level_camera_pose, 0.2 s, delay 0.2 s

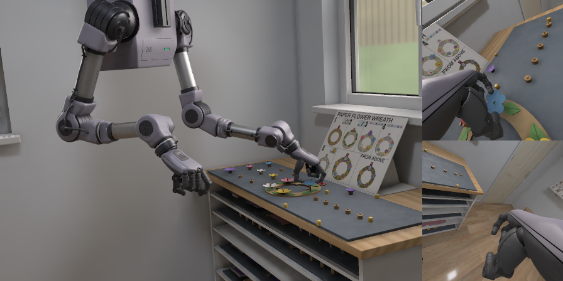R -81 370 1345, 0 100 0, 85 0 -52, 22, tips 15 21 109, 23 73 110, 5 43 74, -11 40 66, -27 37 59. L 330 474 1789, 0 100 0, -98 0 21, 23, tips 15 -20 108, 23 -73 110, 5 -44 69, -12 -41 61, -27 -39 55. Base. Camera 519, -1 16 99, 100 7 0
R480592586500600500585500448022t500500500i500500500m500500500r500500500l500500500 L582619697500600500402500521023t500500500i500500500m500500500r500500500l500500500 B500500500

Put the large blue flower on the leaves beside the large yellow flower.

Ri500499500r500500499l500501499 L582621697500600500402500521020t500498500i500501499r500500501
